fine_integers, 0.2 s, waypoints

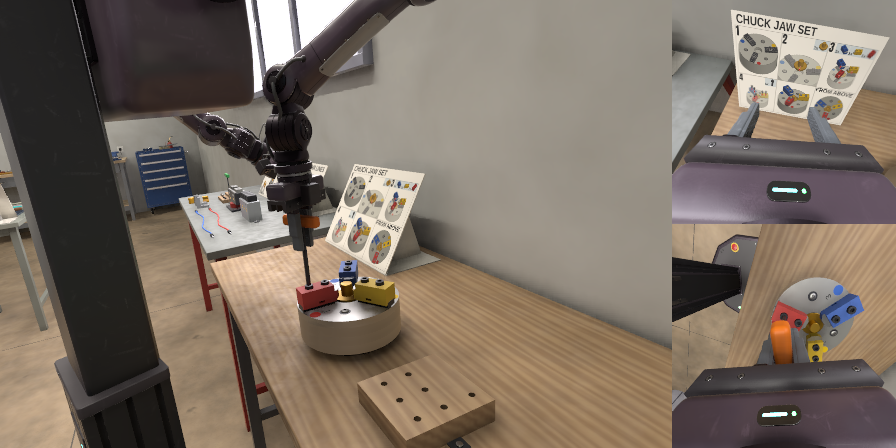R 248 -5 1001, 0 0 -100, 98 19 0, 17. L 540 374 1060, 81 -15 -57, -18 -98 0, 70. Base. Camera -198 -628 1232, 63 73 -26, 74 -67 -10
24758,-523,100083,19946,24265,56,1742,53999,37355,106022,27026,-2423,14132,6993,0,0,0

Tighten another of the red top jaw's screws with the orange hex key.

24701,-542,100040,25134,18823,28,8,53997,37395,106004,27034,-2423,14133,6992,10,-2,0
